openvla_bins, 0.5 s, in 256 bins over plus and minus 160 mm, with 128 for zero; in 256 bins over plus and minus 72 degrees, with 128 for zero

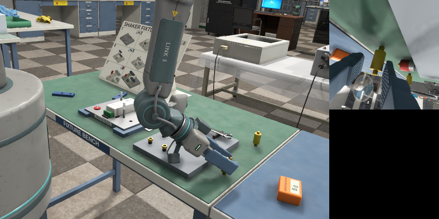R 157 126 783, 75 52 40, -20 -40 89, 36. Base. Camera 450, 7 -92 -39

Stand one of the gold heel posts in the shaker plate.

130 131 128 128 128 127 32 128 128 128
